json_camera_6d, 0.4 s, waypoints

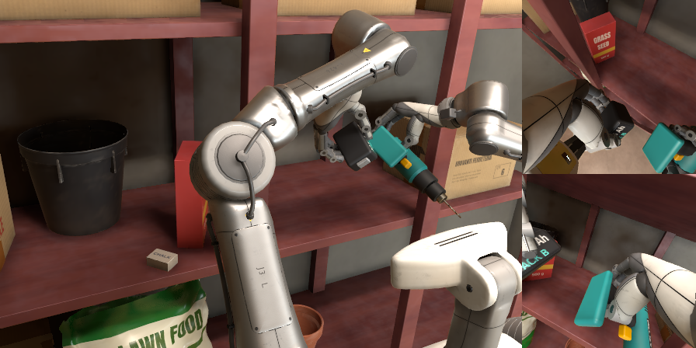R 280 -65 1101, -49 72 49, -45 -69 56, 35, tips 14 22 134, 26 74 135, 7 74 135, -11 74 131. L 181 -65 985, 52 62 59, 84 -47 -26, 50, tips 13 -16 134, 25 -81 135, 6 -82 135, -11 -83 132. Camera 612, 4 -92 -39
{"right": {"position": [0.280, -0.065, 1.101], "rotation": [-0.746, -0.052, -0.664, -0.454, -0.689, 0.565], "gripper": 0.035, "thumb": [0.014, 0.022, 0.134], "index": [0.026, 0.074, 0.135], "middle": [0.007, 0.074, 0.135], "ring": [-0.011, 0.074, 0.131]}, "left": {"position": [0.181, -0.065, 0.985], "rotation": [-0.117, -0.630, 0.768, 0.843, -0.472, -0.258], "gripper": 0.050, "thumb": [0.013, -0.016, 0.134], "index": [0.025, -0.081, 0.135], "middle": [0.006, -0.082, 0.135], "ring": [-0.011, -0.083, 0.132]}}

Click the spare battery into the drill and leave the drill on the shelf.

{"right": {"position": [0.281, -0.067, 1.102], "rotation": [-0.751, -0.037, -0.659, -0.461, -0.685, 0.564], "gripper": 0.021, "thumb": [0.024, 0.075, 0.107], "index": [0.022, 0.046, 0.124], "middle": [0.006, 0.060, 0.129], "ring": [-0.010, 0.067, 0.130]}, "left": {"position": [0.228, -0.081, 1.008], "rotation": [-0.320, -0.595, 0.737, 0.766, -0.620, -0.168], "gripper": 0.035, "thumb": [0.019, -0.069, 0.113], "index": [0.023, -0.050, 0.125], "middle": [0.006, -0.065, 0.131], "ring": [-0.011, -0.075, 0.130]}}
